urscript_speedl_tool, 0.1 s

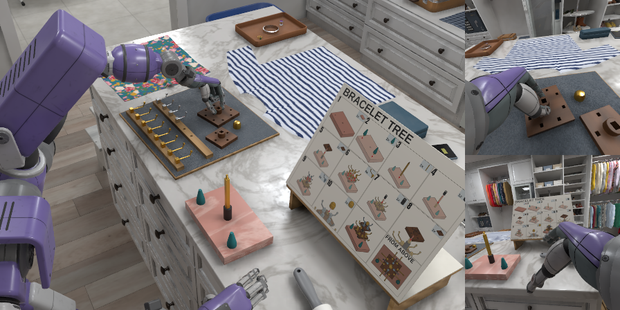R -6 863 612, 8 64 77, 88 -41 25, 96, tips 15 -12 123, 21 106 124, 4 106 125, -13 107 122. L -53 966 1390, 31 90 -30, -70 0 -72, 10, tips 15 -29 125, 15 -65 126, 6 -44 74, -10 -40 66. Base. Camera 1904, 0 64 77, 100 0 0

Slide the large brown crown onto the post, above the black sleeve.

speedl(in_tool([0.000, 0.000, 0.000, 0.00, 0.00, 0.00]), a=5) # right
rq_move(0) # right
set_thumb([0.000, 0.000, 0.000]) # right
set_index([0.000, 0.000, 0.000]) # right
set_middle([0.000, 0.000, 0.000]) # right
set_ring([0.000, 0.000, 0.000]) # right
speedl(in_tool([0.000, 0.000, 0.000, 0.00, 0.00, 0.00]), a=5) # left
rq_move(255) # left
set_thumb([0.010, -0.071, -0.030]) # left
set_index([0.009, 0.063, -0.030]) # left
set_middle([0.000, 0.000, -0.010]) # left
set_ring([0.000, 0.000, -0.010]) # left
set_base([0.000, 0.000, 0.00])
